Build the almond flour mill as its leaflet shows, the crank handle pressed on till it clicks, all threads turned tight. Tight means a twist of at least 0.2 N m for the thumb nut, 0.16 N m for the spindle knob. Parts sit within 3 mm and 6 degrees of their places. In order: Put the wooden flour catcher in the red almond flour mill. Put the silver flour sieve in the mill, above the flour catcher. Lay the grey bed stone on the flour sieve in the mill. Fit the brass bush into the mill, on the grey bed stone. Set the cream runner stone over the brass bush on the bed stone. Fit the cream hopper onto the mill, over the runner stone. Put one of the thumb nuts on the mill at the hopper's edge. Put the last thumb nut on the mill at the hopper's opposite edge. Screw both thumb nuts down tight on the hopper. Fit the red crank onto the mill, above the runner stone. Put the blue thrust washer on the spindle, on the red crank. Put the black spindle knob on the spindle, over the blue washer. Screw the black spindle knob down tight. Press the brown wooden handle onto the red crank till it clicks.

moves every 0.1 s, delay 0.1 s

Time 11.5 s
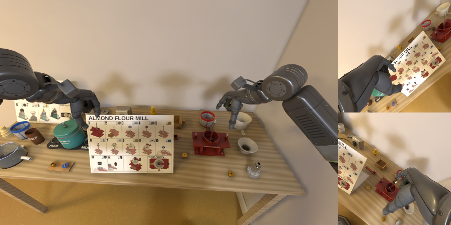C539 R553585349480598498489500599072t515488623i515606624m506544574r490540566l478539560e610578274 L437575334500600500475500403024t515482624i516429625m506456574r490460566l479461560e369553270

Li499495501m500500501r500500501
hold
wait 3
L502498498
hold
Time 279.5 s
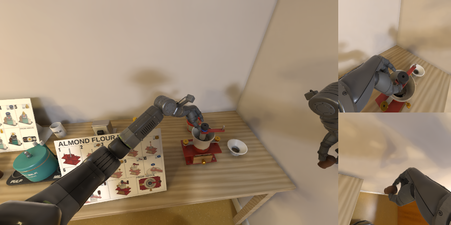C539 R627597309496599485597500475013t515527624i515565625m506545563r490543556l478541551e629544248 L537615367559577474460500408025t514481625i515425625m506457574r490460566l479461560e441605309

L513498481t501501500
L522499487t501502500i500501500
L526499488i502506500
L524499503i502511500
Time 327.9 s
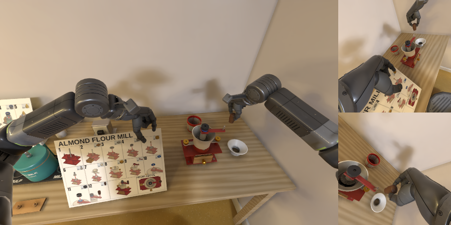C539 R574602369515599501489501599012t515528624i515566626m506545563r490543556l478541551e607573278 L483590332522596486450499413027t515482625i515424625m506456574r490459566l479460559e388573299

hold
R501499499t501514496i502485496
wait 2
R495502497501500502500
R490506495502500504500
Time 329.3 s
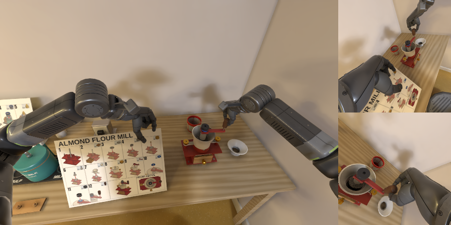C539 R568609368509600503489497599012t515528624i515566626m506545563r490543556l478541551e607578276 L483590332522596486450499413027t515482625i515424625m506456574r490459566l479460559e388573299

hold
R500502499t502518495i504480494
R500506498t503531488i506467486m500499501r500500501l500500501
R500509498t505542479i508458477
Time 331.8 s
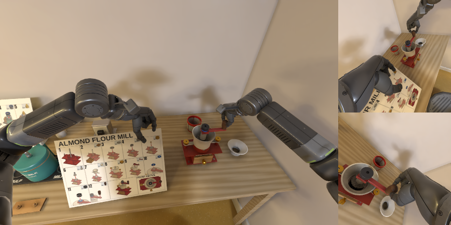C539 R567611367509600503489498599009t512532623i516566625m506545563r490543556l478541551e606580275 L483590332522596486450499413027t515482625i515424625m506456574r490459566l479460559e389573299

R504504503
R504504502
R503502501
hold
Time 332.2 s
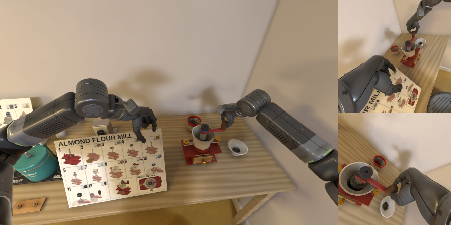C539 R568614368509600503489498599009t511532623i516566625m506545563r490543556l478541551e606581276 L483590332522596486450499413027t515482625i515424625m506456574r490459566l479460559e389573299

hold
hold
Rt504522492i503475491
Rt501500500i500499500
Rt500499500i500501500
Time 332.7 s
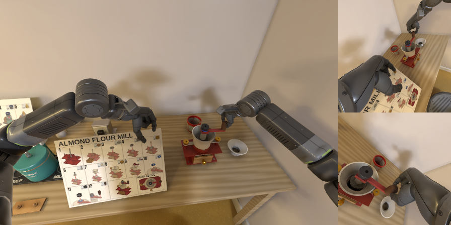C539 R568614369509600503489498599010t511531623i515566625m506545563r490543556l478541551e606581276 L483590332523596486450499413027t515482625i515424625m506456574r490459566l479460559e389573299

Ri501502500
Rt500500499i501502500
Rt500499500i501502500
Rt501491501i500507500m500499504r500499502l501499503
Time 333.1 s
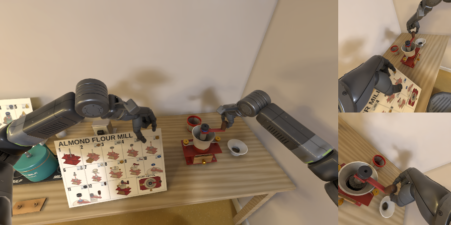C539 R568614369509600503489498599014t511529623i516569626m506545563r490543556l478541551e606581276 L483590332522596486450499413027t515482625i515424625m506456574r490459566l479460559e388573299

Rt502491501i499505500m500498507r500498506
Rt503494501i499502500m500498508r500499505l501498504
Rm500500506l500499504
Rm500500504r500500502
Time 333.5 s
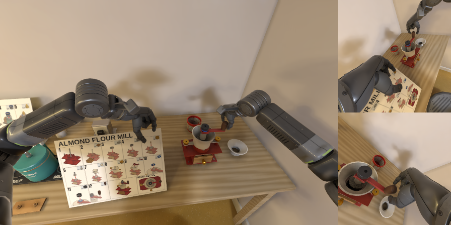C539 R568614369509600503489497599023t514520624i515574626m506543571r490541561l479540555e606581276 L483590332522596486450499413027t515482625i515424625m506456574r490459566l479460559e388573299

Rt501501500r500500502l500500503
Rm500500502r500500502
Rr500500502
R501494499l501500501
R501486499r500499501
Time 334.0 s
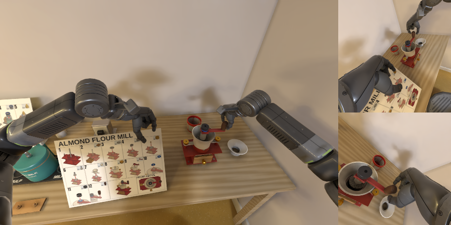C539 R568613369509600503489497599023t515521624i515573626m506543574r490541564l478539559e606581276 L483590332522596486450499413027t515482625i515424625m506456574r490459566l479460559e388573299

R502478494r500499501
R504474486499501502500r500499501
R510476470499502505500
R516485450499502508500
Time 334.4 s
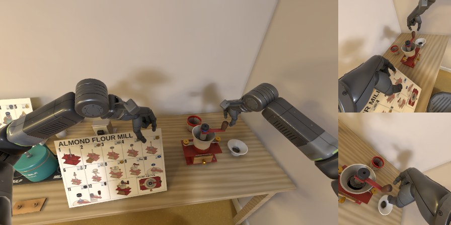C539 R570604363506600503491498600023t515521624i515573626m506543574r490540566l479539559e610578273 L483590332523596486450499413027t515482625i515424625m506456574r490459566l479460559e389573299

R521494435499502510500
R523498429498503511500
R523498430498503512500e539497434
R522498430498503512500
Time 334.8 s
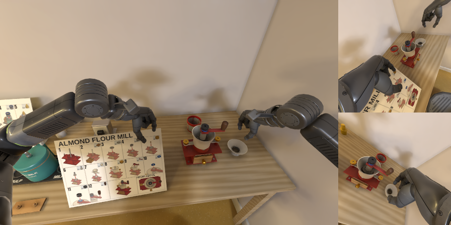C539 R576602341494600502494498600023t515521624i515573626m506543574r490540566l479539559e621580257 L483590332523596486450499413027t515482625i515424625m506456574r490459566l479460559e388573300

R521497431497502511500
R520497434497502510500
R516498445498502509500
R511499461499502507500
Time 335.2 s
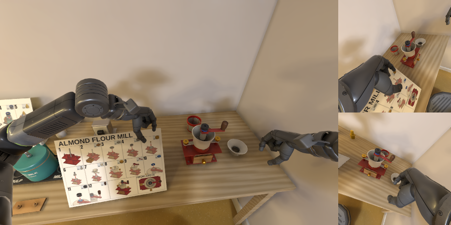C539 R584601314479598500498499600023t515521624i515573626m506543574r490540566l479539559e634574228 L483590332522596486450499413027t515482625i515424625m506456574r490459566l479460559e388574300

R506499479499501504500
R503499492
hold
hold
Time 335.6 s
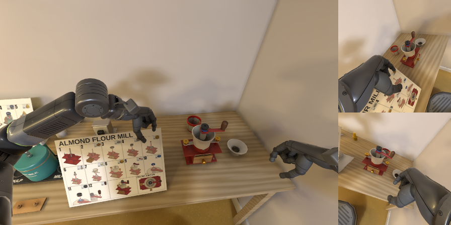C539 R586601306475597500500500600023t515521624i515573626m506543574r490540566l479539559e636565213 L483590332522597486450499413027t515482625i515424625m506456574r490459566l479460559e388574300

hold
hold
hold
R499500500
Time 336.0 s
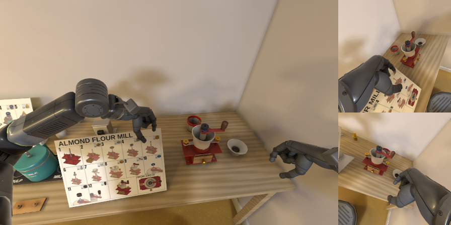C539 R586601306475597500499500600023t515521624i515573626m506543574r490540566l479539559e636565213 L483590332522597486450499413027t515482625i515424625m506456574r490459566l479460559e388573300

hold
hold
R499499500
hold
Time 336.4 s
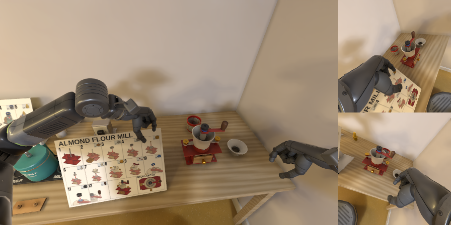C539 R586601306475597500499500600023t515521624i515573626m506543574r490540566l479539559e636566213 L483590332522597486450499413027t515482625i515424625m506456574r490459566l479460559e388573300

hold
hold
hold
hold
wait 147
done
